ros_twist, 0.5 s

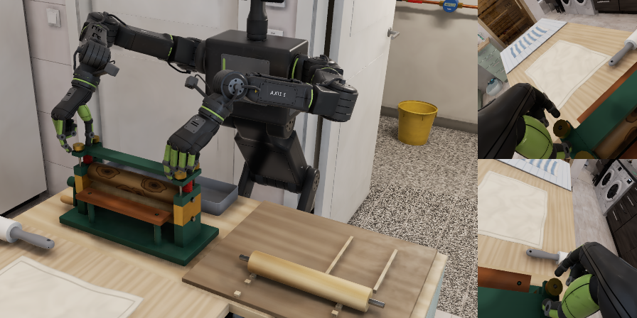R 643 -188 1074, 3 20 -98, 94 -33 -4, 23, tips 15 20 125, 15 74 125, 6 44 74, -10 41 65, -21 40 58. L 650 109 1075, 1 -13 -99, -96 28 -5, 24, tips 14 -19 124, 15 -73 125, 6 -44 74, -10 -40 65, -22 -40 59. Base. Camera 1625 721 1648, -82 -39 -42, -44 90 3

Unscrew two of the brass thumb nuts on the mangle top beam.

right_twist: {linear: {x: -0.002, y: -0.001, z: 0.002}, angular: {x: -0.02, y: 0.00, z: -0.01}}
right_gripper: {position: 0.024}
right_thumb: {thumb_x: 0.000, thumb_y: 0.000, thumb_z: 0.000}
right_index: {index_x: 0.000, index_y: 0.000, index_z: 0.000}
right_middle: {middle_x: 0.000, middle_y: 0.000, middle_z: 0.000}
right_ring: {ring_x: 0.000, ring_y: -0.002, ring_z: 0.002}
right_little: {little_x: 0.000, little_y: -0.002, little_z: 0.003}
left_twist: {linear: {x: 0.000, y: -0.002, z: 0.002}, angular: {x: 0.13, y: 0.01, z: -0.16}}
left_gripper: {position: 0.023}
left_thumb: {thumb_x: 0.002, thumb_y: -0.001, thumb_z: 0.000}
left_index: {index_x: 0.000, index_y: 0.000, index_z: 0.000}
left_middle: {middle_x: 0.000, middle_y: 0.000, middle_z: 0.000}
left_ring: {ring_x: 0.000, ring_y: 0.000, ring_z: 0.000}
left_little: {little_x: 0.002, little_y: 0.001, little_z: 0.003}
cmd_vel: {linear: {x: 0.000, y: 0.000}, angular: {z: 0.000}}
